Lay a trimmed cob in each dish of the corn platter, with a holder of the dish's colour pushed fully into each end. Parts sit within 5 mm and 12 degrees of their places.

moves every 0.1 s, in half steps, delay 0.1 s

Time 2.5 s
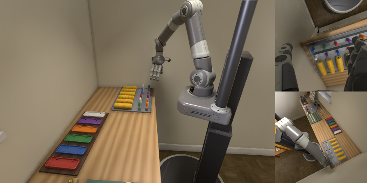C526 R546615574500600500456500410153t500408676i530590678m500590678r470590678e578490498

R500498500
hold
hold
hold
Ri500504499r500504499
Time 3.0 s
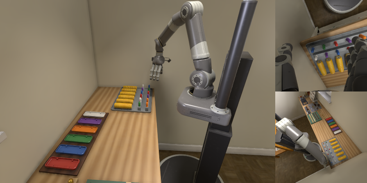C526 R546614574500600500456500410153t500408676i530590678m500590678r470590678e578492497

Ri500514494r500514494
Ri500524486r500524486
Ri500521487r500521487
Ri500516489r500516489
Ri500513490r500513490
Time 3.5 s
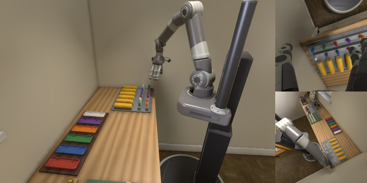C526 R546614574500600500456500410153t500407676i530612667m500590678r470612667e578492497

hold
hold
R494496492500506500500t500502500m500499500
R484492484502512500500t500503501i500499500m500495502r500499500
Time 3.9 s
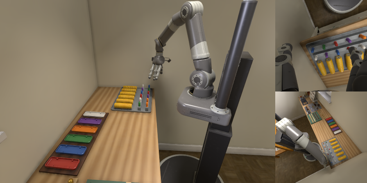C526 R546614574500600500456500410153t500407676i530624658m500590678r470624658e578492497

R458496483502524502500t500501500i500501499m500499500r500501499
R430504491504534502500i500501499r500501499
R410514506504542502500
R400522516504546502500
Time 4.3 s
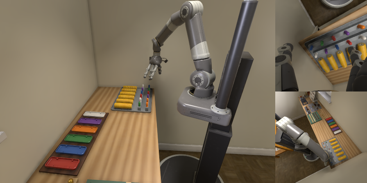C526 R537614571499600502441501420153t500409676i530625657m500588679r470625657e576492495

R399528524506546502500
R401532530506546504500
R403534536506548504500
R405536540506548504500
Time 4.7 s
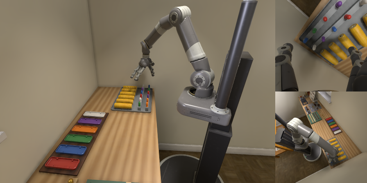C526 R515620576499600506416503446153t500409676i530625657m500589678r470625657e561499501

R407538542508546504500
R411540546508546504500e422566518
R415546552508546506500e422576522
R425550556506544504500
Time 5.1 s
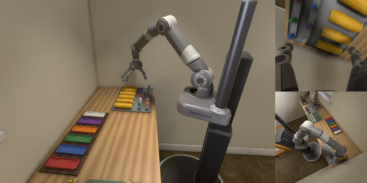C526 R494628585501600510402503480153t500409676i530625657m500589678r470625657e543513506

R445552557506536504500
R467550553506524504500
R487540534504514504500
R498530514
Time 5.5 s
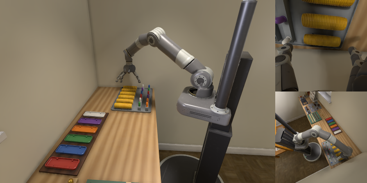C526 R481639597502599513400501508153t500409676i530625657m500589678r470625657e531530513

R502514504
hold
hold
R500500500500500500500
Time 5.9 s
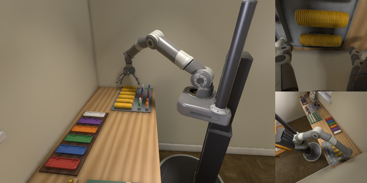C526 R481643598501599514401500510153t500409676i530625657m500589678r470625657e530533515

hold
R500502500
R500508500
R500518500
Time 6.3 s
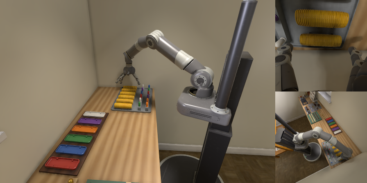C526 R481643598501599514401500510153t500409676i530625657m500589678r470625657e530533515

R500530500
R500538500
R500538502
R500534504t500504500m500496500
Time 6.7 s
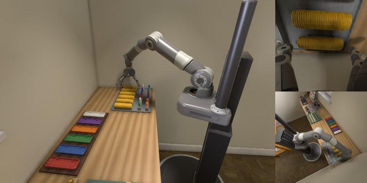C526 R481649598501599514401500510153t500409676i530625657m500589678r470625657e529536516

R502526502t500512500m500489500
R500516500m500489500
R500506500t500509499m500490499
Rt500497500m500501500
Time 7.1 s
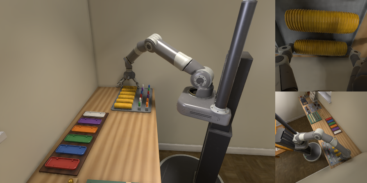C526 R481655599501599514401500510138t500418676i530625657m500579679r470625657e528539517

Rt500499501i500497502m500495502r500497502
Rt500503502i500493506m500490503r500493506
Rt500509502i500492506m500485502r500492506
Rt500509502i500492506r500492506
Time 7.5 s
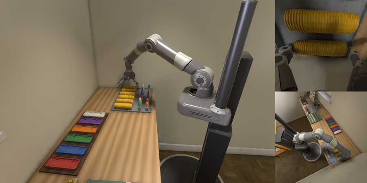C526 R481655599501599514401500510137t500417676i530621659m500577679r470621659e528539517

R500498500t500509502i500492506r500492506
R500492500i500492505r500492505
R500484500i500492505r500492505
R500476500i500492505r500492505
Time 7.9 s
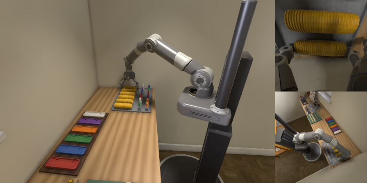C526 R481655599501599514401500510133t500419677i530611667m500575679r470611667e528539517

R500468500i500492504r500492504
R500462496i500492504r500492504
R498462480500506500500i500493504r500493504
R495464460500512500500
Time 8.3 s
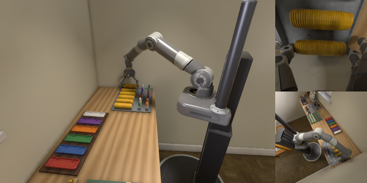C526 R481649599501599514401500510132t500420677i530601672m500575679r470601672e529535516

R489466442500518498500i500495503r500495503
R485466436500526498500
R481468430500536500500e483480438
R479470426500542500500
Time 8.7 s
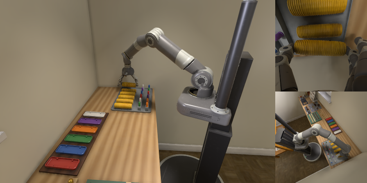C526 R479641587503599514403500524131t500420677i530595676m500574679r470595676e528528506

R476474421498548498500
R476478423498554498500
R473482425500558498500
R473482425500560500500
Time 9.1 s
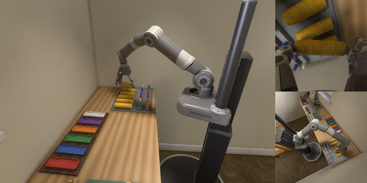C526 R474636570508599511418500558131t500420677i530595676m500574679r470595676e524526493

R472484423500560500500
R471486425498558498500
R469488425498558500500
R469490425500560500500e483516450
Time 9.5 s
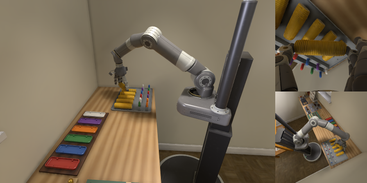C526 R468632553512599507453500588131t500420677i530595676m500574679r470595676e521527481

R470492423500560500500
R468494423498558500500
R467494427498558500500
R467496429500558500500
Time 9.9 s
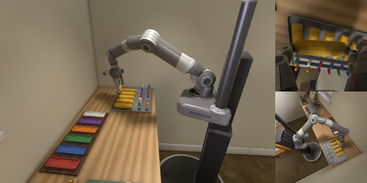C526 R461630536514599500498500600131t500420677i530595676m500574679r470595676e518530470

R463496427500560500500
R463498425500560500500
R463500427498558500500
R463502429498558500500
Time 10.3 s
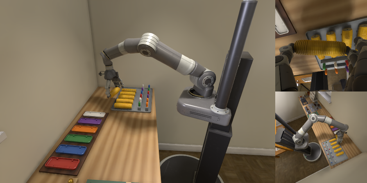C526 R453630520512599495543500590131t500420677i530595676m500574679r470595676e516534461

R459506431500558500500e489530458
R459508431500558500500e489534456
R457510431500560500500
R455512435500560500500
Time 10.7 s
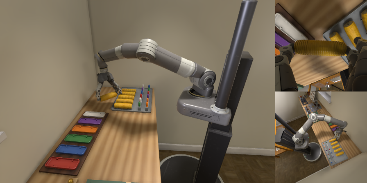C526 R444631504509599489578500562131t500420677i530595676m500574679r470595676e514540452

R453518439500556500500
R449520443500554502500
R451524455500548502500
R457526467498542502500
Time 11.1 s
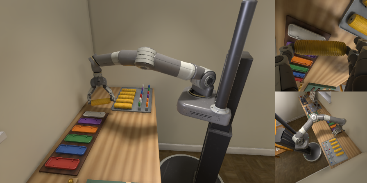C526 R433635490504599487597499522131t500420677i530595676m500574679r470595676e512549445

R460528481498534502500
R466526489500526502500
R478524496500518502500
R490520500500510502500
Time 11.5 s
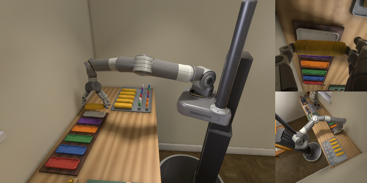C526 R424641484500599486600499495131t500420677i530595676m500574679r470595676e509558445

R496514502
R500510502
R502504500500500500500
hold
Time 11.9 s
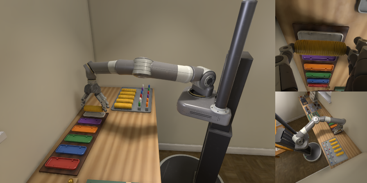C526 R423645484499599486600500491131t500420677i530595676m500574679r470595676e508560446

hold
hold
R498504502
R498510502
R498518502
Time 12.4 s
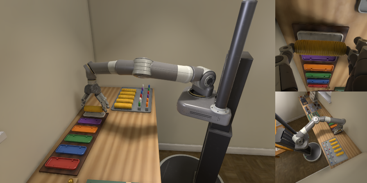C526 R423646484499599486600500490131t500420677i530595676m500574679r470595676e508561446

R498520502
R500522502
R500520502t500504501m500492502
R500514500t500501500m500497500
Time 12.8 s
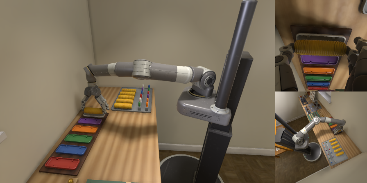C526 R422651485499599486600500491131t500420677i530595676m500574679r470595676e507563446

R500508500t500499500m500501500
Rt500498500m500502500
Rt500497501m500503501
Rt500496501m500503500
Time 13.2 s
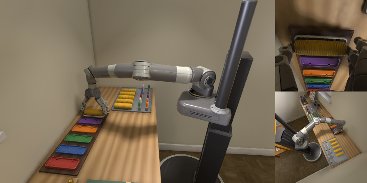C526 R422653485499599486600500490136t500418677i530595676m500577679r470595676e507565447

Rt500493500i500515492m500510500r500515492
Rt500494499i500520489m500510499r500520489
Ri500519488r500519488
Ri500515489r500515489
